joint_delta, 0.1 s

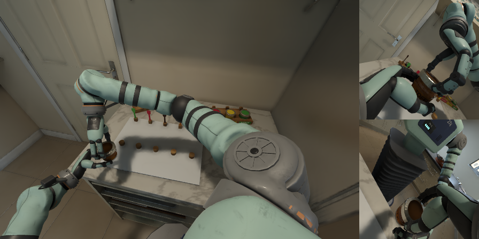R joints 63 39 -41 84 152 -130 -32, 440 -121 186, 0 0 -100, -72 70 0, 51, tips 13 7 104, 18 72 105, 4 71 105. L joints 38 14 -40 78 127 -45 20, 440 -122 148, -50 -86 -3, -86 50 0, 58, tips 13 -5 104, 17 -76 105, 3 -75 106. Torso joints 332. Base. Head -48 41. Camera 74 -63 588, 48 -56 -68, -74 -67 4

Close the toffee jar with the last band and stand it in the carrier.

R500500500500500500500485t501522497i499487499m501492499 L500500500500500500500491t500495500i500504500m500505500 B500500500
